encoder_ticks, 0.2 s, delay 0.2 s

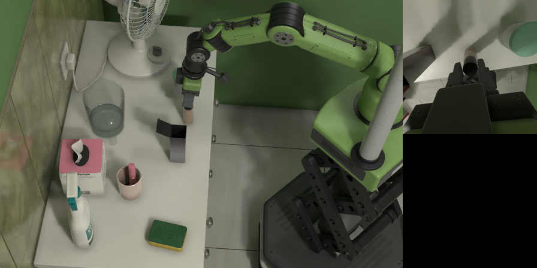R joints -42 62 -10 69 -13 42 2, 441 343 114, 8 7 -99, 70 -71 0, 29. Torso joints 263. Camera -458 1161 1661, 41 -40 -82, -66 -75 3
1570,2756,1937,2830,1902,2531,2074,29,263

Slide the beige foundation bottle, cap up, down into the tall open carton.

1571,2758,1937,2827,1902,2532,2074,21,263
